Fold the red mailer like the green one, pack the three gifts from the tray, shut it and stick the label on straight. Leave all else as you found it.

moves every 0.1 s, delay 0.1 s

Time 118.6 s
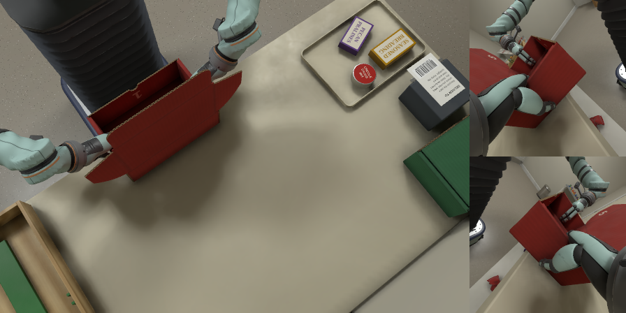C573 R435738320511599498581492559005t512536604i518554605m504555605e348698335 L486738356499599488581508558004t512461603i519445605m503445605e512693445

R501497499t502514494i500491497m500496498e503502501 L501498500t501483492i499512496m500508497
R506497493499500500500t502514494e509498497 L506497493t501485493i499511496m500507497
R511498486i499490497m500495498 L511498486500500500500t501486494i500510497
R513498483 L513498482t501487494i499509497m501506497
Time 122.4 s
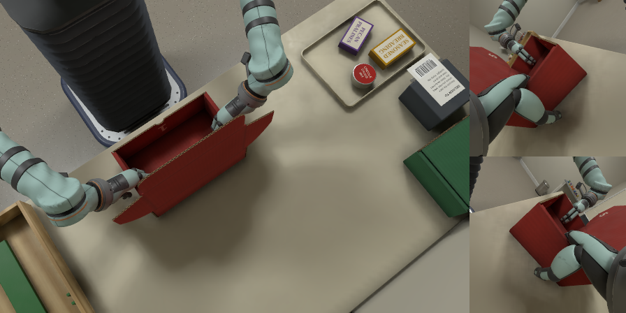C573 R450737299511599497581493559030t512518604i517561605m503561605e371690330 L502737335499599489581507558032t513482604i518438605m504438605e506686421

R500473502500500500500 L498474500500500500500
R500465502499500501500 L498466501501500499500
R500462501499500501500 L499462501501500498500
R494464501499503501500 L500463506501497499500
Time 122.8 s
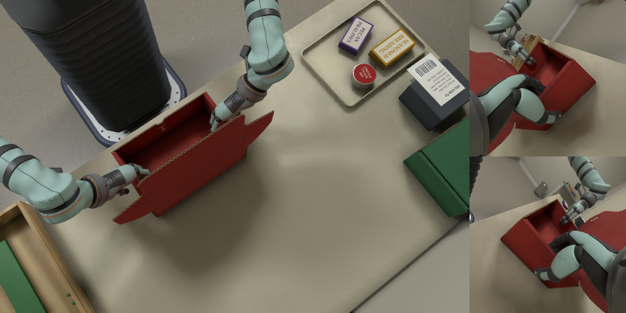C573 R450727299511599497581493559030t512518604i517561605m503561605e369687327 L501728335499599489581507558031t513482604i518439605m504439605e509683422

R486469503499508501500 L502468514500493499500
R477474504499512500500 L503473523499488499500
R470476504499515499500 L504476531499485500500
R467478504500516499500 L504478534499483500500
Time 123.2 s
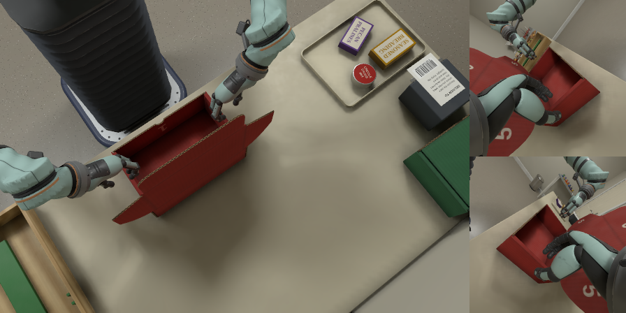C573 R445714300509599494587495549030t512518604i517561605m503561605e359683324 L502714340503599489575505566031t513482604i518439605m504439605e516678431

R466479504500517499500 L505479535499483500500
R466480504500517499500 L505480534499483500500
R467480504499517499500 L505480534499483500500
R475484503499513499500 L504484526500487500500
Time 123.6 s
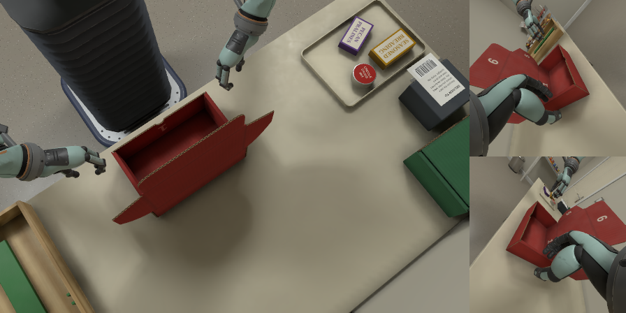C573 R430704302509599490597494525030t512518604i517561605m503561605e340681325 L505705355506599488555507583031t513482604i518439605m504439605e523674450

R488492502500506500500 L501492512500494500500
hold
hold
hold
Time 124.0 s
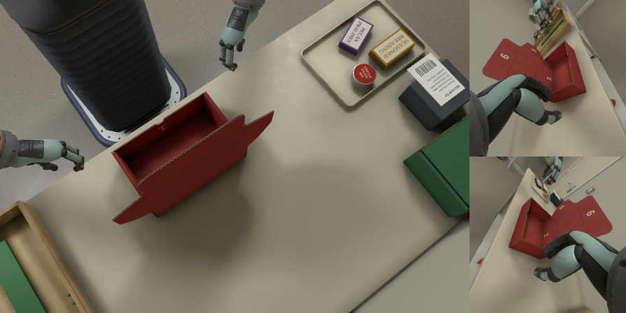C573 R423700303508599488599493513030t512518604i517561605m503561605e332679326 L506701362508599488544507589031t513482604i518439605m504439605e525671457

hold
L499498503
R498497502 L499497503
hold
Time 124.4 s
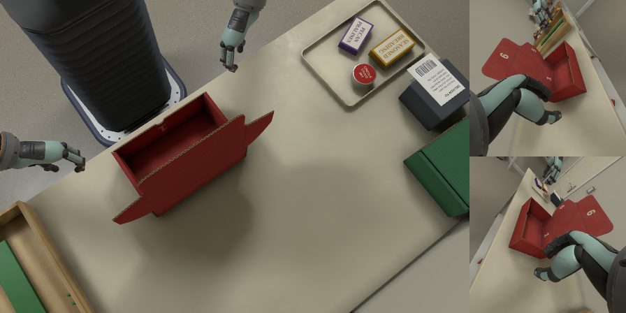C573 R423701302508599488599494514030t512518604i517561605m503561605e332679326 L506701361508599488545507589031t513482604i518439605m504439605e525671458

hold
hold
L499499501
R498498503 L498499503 B502500500
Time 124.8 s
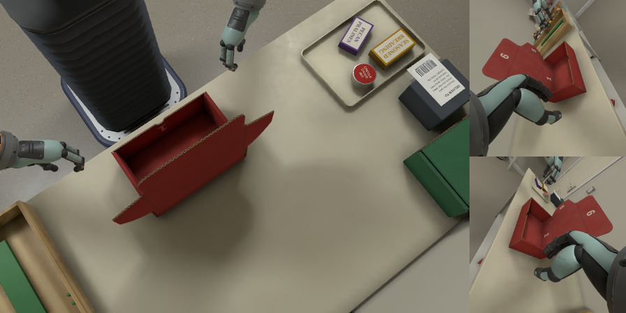C573 R423700302508599488599494514030t512518604i517561605m503561605e332678326 L506701362508599488545507589031t513482604i518439605m504439605e525670458

R497498505 L497498505 B504500500
R497499505 L496499505 B506500500
R496499506 L496499506 B507500500
R495499507 L495499507 B509500500
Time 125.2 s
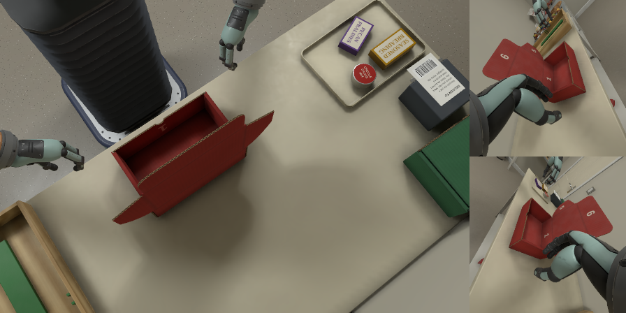C573 R423700303508599488599494514030t512518604i517561605m503561605e331678325 L506701362508599488545507589031t513482604i518439605m504439605e526670458

R493499509e494503504 L493498509 B511500501
R492499511 L492498510 B512500501
R492499511 L492499511 B513500500
R491499512 L492499512 B514500500
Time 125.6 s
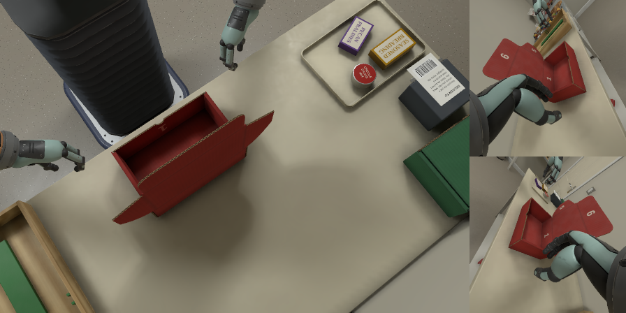C573 R423700303508599488599494514030t512518604i517561605m503561605e331679323 L506700362508599488545507589031t513482604i518439605m504439605e529670457

R491498512 L491499512 B515500500
R491499513 L490499513 B515500501
R491499513 L491498513 B516500501
R490498513 L490499513 B516500500
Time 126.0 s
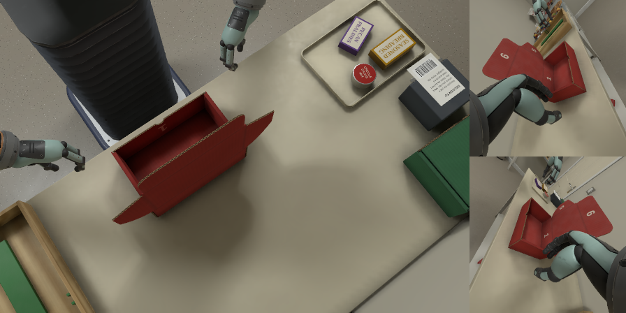C573 R424700303508599488599494514030t512518604i517561605m503561605e330678320 L506701362508599488544507589031t513482604i518439605m504439605e533668457

R490499513 L490499513 B516500500
R490499513 L491498513 B515500501
R491498512 L491499513 B514500501
R492498512e493502505 L491499512 B514500500
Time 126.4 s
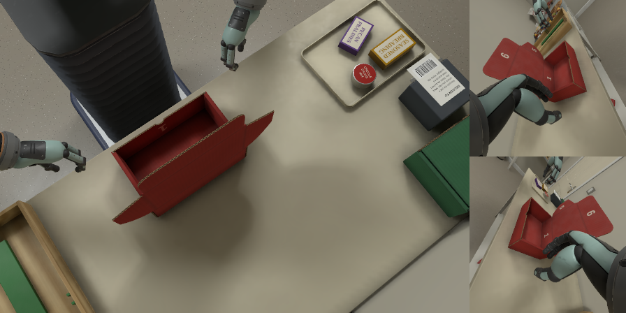C573 R424700302508599488599494514030t512518604i517561605m503561605e329677316 L506701362508599488544507589031t513482604i518439605m504439605e537667456

R492499511 L492499511 B513500500
R493499509 L493499509 B512500500
R493498509 L493498508 B510500500
R494499508 L494498508 B509500500
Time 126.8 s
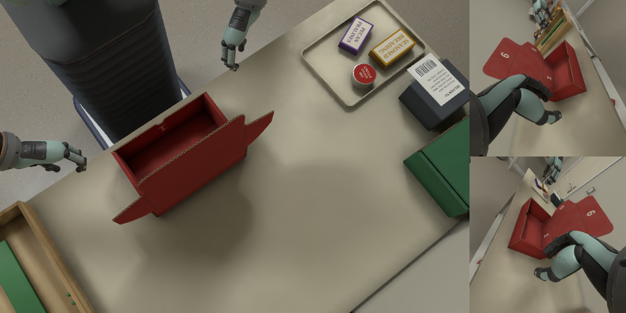C573 R424700302508599488599494514030t512518604i517561605m503561605e329677314 L507701362508599488544507589031t513482604i518439605m504439605e540666455

R495499507 L496499507 B507500500
R496499505 L497499505 B505500500
R498498503 L497498504 B503500500
R499498502
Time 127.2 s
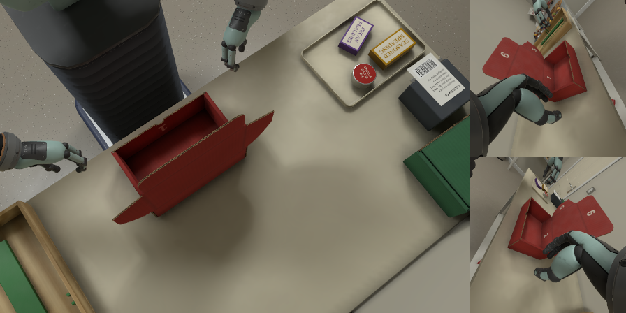C573 R424700302508599488599494514030t512518604i517561605m503561605e328676313 L507701362508599488544507589031t513482604i518439605m504439605e541665455

hold
hold
hold
hold
